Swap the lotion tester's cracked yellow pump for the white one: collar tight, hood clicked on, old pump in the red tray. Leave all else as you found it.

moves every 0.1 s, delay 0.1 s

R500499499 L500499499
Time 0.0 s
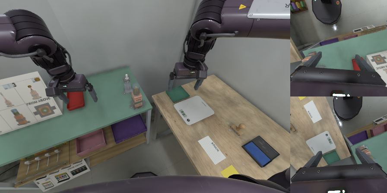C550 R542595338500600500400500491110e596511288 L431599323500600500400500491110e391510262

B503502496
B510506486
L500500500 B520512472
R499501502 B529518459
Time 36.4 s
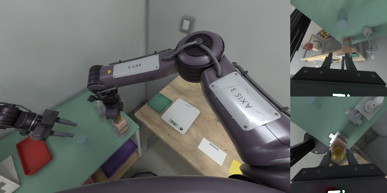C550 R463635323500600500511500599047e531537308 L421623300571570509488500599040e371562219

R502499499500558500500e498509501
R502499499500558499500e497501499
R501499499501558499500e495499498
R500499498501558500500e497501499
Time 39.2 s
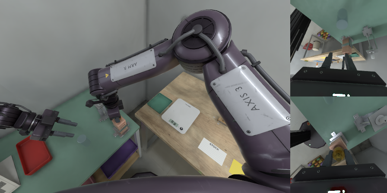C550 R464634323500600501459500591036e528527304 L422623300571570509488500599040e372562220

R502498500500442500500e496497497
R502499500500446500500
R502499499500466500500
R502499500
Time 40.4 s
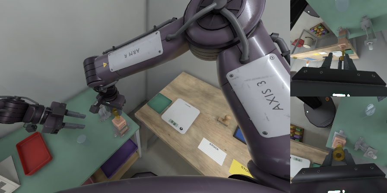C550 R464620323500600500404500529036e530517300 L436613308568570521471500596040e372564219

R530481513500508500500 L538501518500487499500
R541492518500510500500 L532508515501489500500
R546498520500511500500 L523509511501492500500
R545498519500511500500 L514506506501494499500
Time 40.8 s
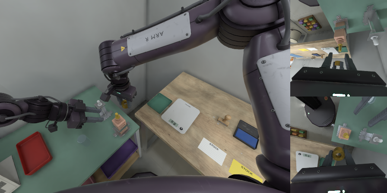C550 R478614330500600501409499542036e541512300 L451615315563570533454500589040e370555227

R542497517500510500500 L506503501
R539497515500510499500
R531498513500508499500 L500500498
R524499510500506500500
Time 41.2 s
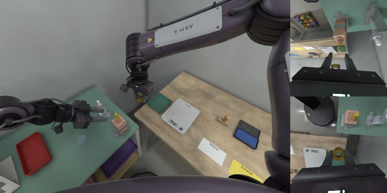C550 R496613338500600500417500555036e554510302 L453616316563569536451500587040e369552229

R516499506500504500500
R509499503
R504499500
hold
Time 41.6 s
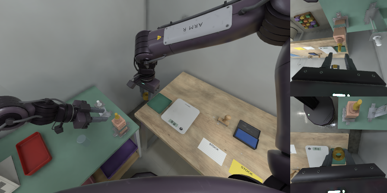C550 R501613341500600500419500559036e559510301 L453616316563569536451500587040e369551229

hold
hold
L507507504
L514515510500500500490
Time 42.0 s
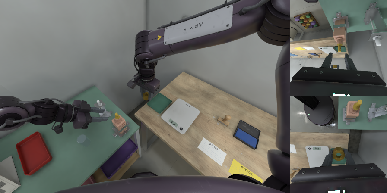C550 R501613341500600500419500559036e559510302 L454616317563569536451500587040e370552229

R502500500 L518520512e509469545
L519521512
L518517508e513484540
L514512505e513486533
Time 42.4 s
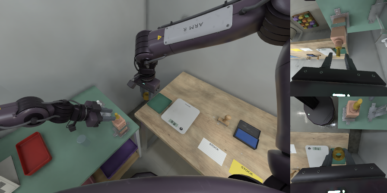C550 R501613341500600500419500559036e559510301 L461625322563570535451500587037e373539246

L509508503e511489524
L507506502e509493518
hold
hold
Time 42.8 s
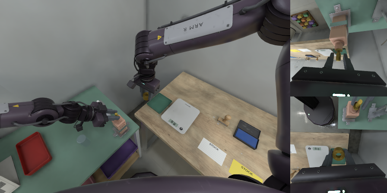C550 R501613341500600500419500559036e559510301 L464629324563569535451500587030e377534257

hold
L501499499500500500470
hold
hold
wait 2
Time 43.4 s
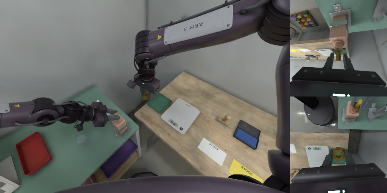C550 R501613341500600500419500559036e559510301 L465629324563569535451500587029e377534257

hold
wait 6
L500500498
hold
hold
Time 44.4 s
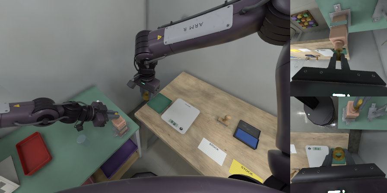C550 R501613341500600500419500559036e559510301 L464629324563569536451500587013e377534257

hold
L501488499
L501476499
L501466499
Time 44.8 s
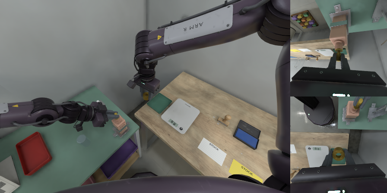C550 R501613341500600500419500559036e559510301 L464627324563569535451500587013e377534256

L501460499
L502455499
L502451499
L501448499
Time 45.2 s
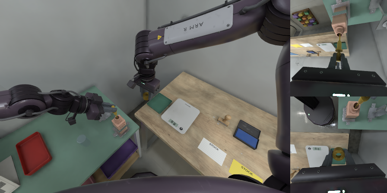C550 R501613341500600500419500559036e559510301 L464610324563569536451500587013e375530247

L498452498501501502500
L484473492505502507500
L470495486508503511500
L465510484510504512500
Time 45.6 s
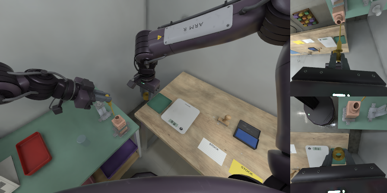C550 R501613341500600500419500559036e559510301 L461592323560571537452495588013e373530237

L466518483509505513500
L465522483509505515500e500580484
L462525481510506517500e511577479
L459527479509506518500e515555468
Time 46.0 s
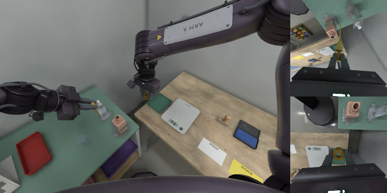C550 R501613341500600500419500559036e560510302 L446598316549575544461473588013e370561226

L458526479509506518500e516531460
L457526479508506519500e516516456
L456526478507506519500e518509455
L456526479507506519500e522508456
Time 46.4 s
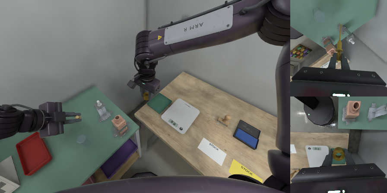C550 R501613341500600500419500559036e559510302 L427610308533579551479453586013e378580209

L456526480506506519500
L457525480505506520500
L457525480505507520500
L457524479505507520500e537515470
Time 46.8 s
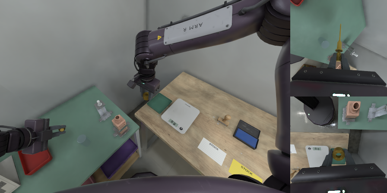C550 R501613341500600500419500559036e559510302 L408621299516581556502443582013e390586191

L457524478503506519500e536513473
L457524479503506520500e538515481
L457523480502506520500e540521487
L459523480501506520500e541525495
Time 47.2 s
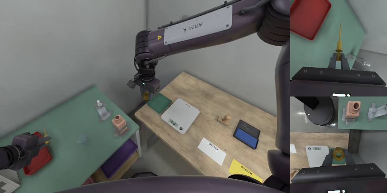C550 R501613341500600500419500559036e559510302 L388632291498580560528443577013e407593179

L459523480500506520500e535518496
L463521481500505518500e525508495
L468517484500504515500
L476512487500503512500
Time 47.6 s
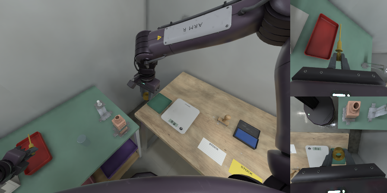C550 R501613341500600500419500559036e559511302 L370642282481577561550454573013e422600176

L485508491500502508500
L492504495500501505500
hold
hold
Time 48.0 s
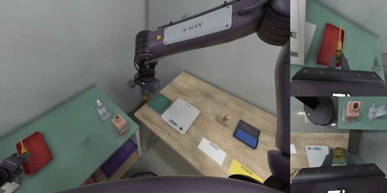C550 R501613342500600500419500559036e559510302 L362647278473574562558461571013e426600175

hold
hold
L499510503500501500500
L497521506
L497526506
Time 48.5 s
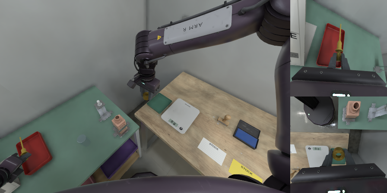C550 R501613342500600500419500559036e559510302 L362649279473574562558461571013e426600176

L498526503
L500524501
L501520499
L501515498
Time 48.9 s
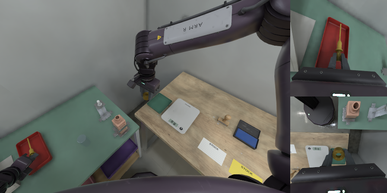C550 R501613341500600500419500559036e559510302 L361660281474574562559461571013e426604178

L501510499500501500515e502505505
L501505499e501504504
hold
L501499499
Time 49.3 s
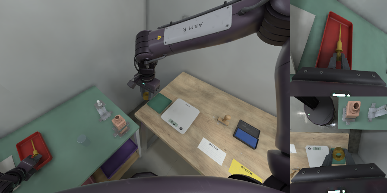C550 R501613341500600500419500559036e559510302 L360666281474574562559461571013e427605180

hold
hold
hold
hold
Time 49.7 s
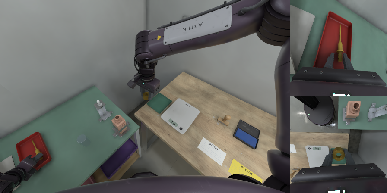C550 R501613341500600500419500559036e559511302 L360665281474574562559461570028e427605180

L501487499
L501472499
L502459501
L505454503500499499512
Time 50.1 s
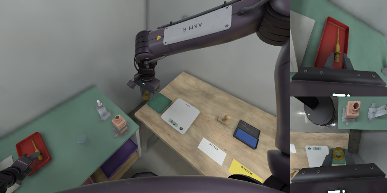C550 R501613341500600500419500559036e559510302 L361658281474574562559461571028e426604178

L515457512499496493500
L524464520497494487500
L529469526496492485500
L531472528496491484500e449488527
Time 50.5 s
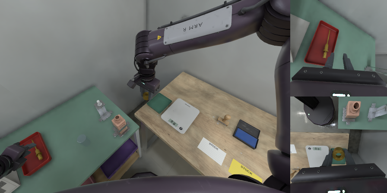C550 R501613342500600500419500559036e559511302 L368640288480578559549456575034e417601180

L532473528496491484500e438469527
L533474527495491484500e433453531
L535477527494490484500e439449541
L536478529493489484500e447447549
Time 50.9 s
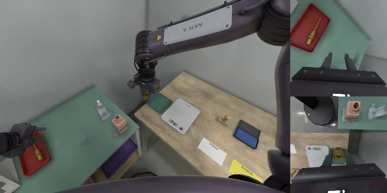C550 R501613341500600500419500559036e559510302 L382629300491586551526453584040e392589191

L537480530493488484500e458448554
L537481530492488484500e469450557
L537482530491488485500e478449558
L537484531491487485500e488444558
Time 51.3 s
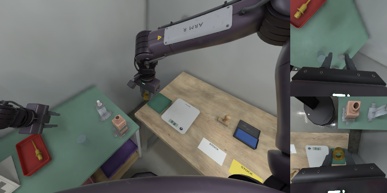C550 R502613341500600500419500559036e559510302 L397621314505592540500460592040e373566213

L537486531491487485500
L537488531490487486500
L538492531489487486500
L538494532489487487500
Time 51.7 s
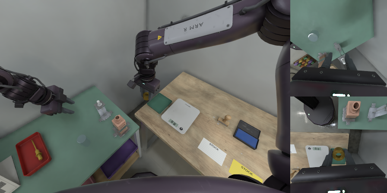C550 R502613341500600500419500559036e560510301 L413616328518595527474478594040e371542238

L534496528490489489500
L528498523492491491500e520482537
L520498515495493493500e516487525
L512498509497495496500e510493516
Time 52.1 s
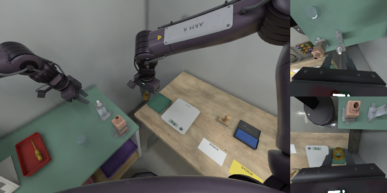C550 R501613341500600500419500559036e559510301 L426615339528594517457497590040e379529257

L506498503e506497510
L502499500500500499500
R501500499 L501499499
hold
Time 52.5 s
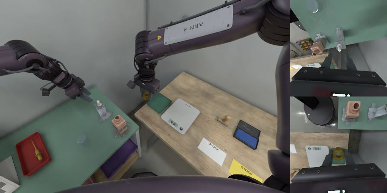C550 R501613341500600500419500559036e559510301 L428615341531594516454500589040e381527261

hold
hold
L504510502e506499510
L507522505500500500490e511498517
L508528507e514497521
